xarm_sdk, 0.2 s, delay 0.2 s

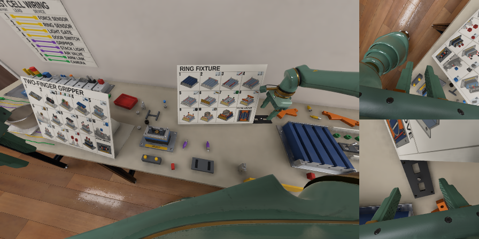R 418 -572 68, -1 0 -100, 96 -29 -1, 74. L 304 289 296, -1 0 -100, 100 -3 -1, 24. Base. Camera 126 -19 551, 59 -15 -80, -25 -97 0
right.set_servo_cartesian([418.0, -571.8, 67.7, -179.6, 0.2, 72.9])
right.set_gripper_position(569)
left.set_servo_cartesian([303.6, 289.3, 296.1, -179.5, 0.1, 88.2])
left.set_gripper_position(184)
base.move(0.0, 0.0, 0.0)

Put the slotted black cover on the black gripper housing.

right.set_servo_cartesian([417.1, -574.6, 36.9, -179.9, 0.2, 76.1])
right.set_gripper_position(523)
left.set_servo_cartesian([303.9, 289.7, 295.9, -179.5, 0.1, 88.2])
base.move(0.0, -0.1, 0.0)
